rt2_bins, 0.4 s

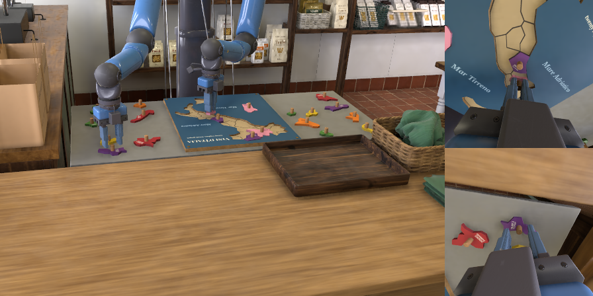R 558 -493 26, 0 0 -100, 23 -97 0, 37. L 391 -101 39, 0 0 -100, 48 -88 0, 11. Base. Camera 2019 -691 719, -84 33 -44, 35 94 4

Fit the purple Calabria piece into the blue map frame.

0 128 128 118 128 128 128 186 129 128 113 128 128 128 254 128 128 128
